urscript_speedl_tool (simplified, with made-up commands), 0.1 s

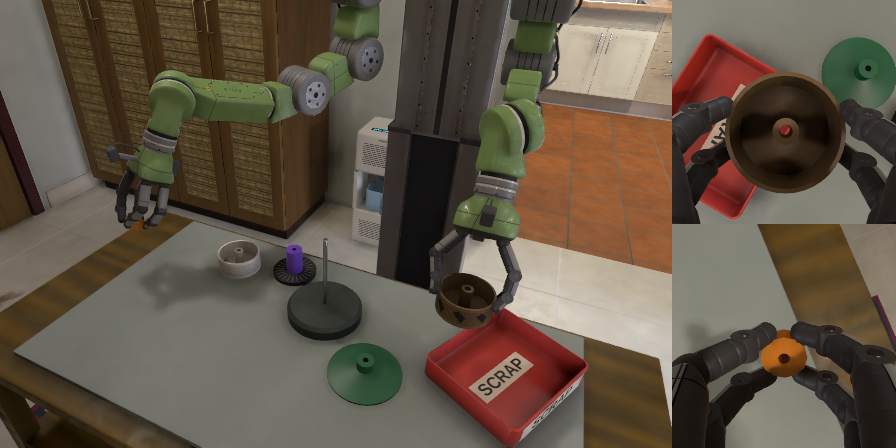R -386 484 763, -36 88 -31, -70 -4 71, 9, tips 19 -12 145, 18 13 146, -18 14 145, -18 -14 145. L 212 459 533, -20 88 -43, -91 -1 40, 76, tips 19 47 147, 18 -44 147, -18 -45 146, -18 46 146. Base. Camera 1467, 1 54 84, 100 -2 0

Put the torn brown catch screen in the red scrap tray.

right: speedl(in_tool([0.000, 0.000, 0.000, 0.00, 0.00, 0.00]), a=5)
right: rq_move(255)
right: set_thumb([0.000, 0.000, 0.000])
right: set_index([0.000, 0.000, 0.000])
right: set_middle([0.000, 0.000, 0.000])
right: set_ring([0.000, 0.000, 0.000])
left: speedl(in_tool([-0.023, -0.216, 0.093, 0.21, 0.02, -0.31]), a=5)
left: rq_move(132)
left: set_thumb([0.000, 0.000, 0.000])
left: set_index([0.000, 0.000, 0.000])
left: set_middle([0.000, 0.000, 0.000])
left: set_ring([0.000, 0.000, 0.000])
set_base([0.000, 0.000, 0.00])
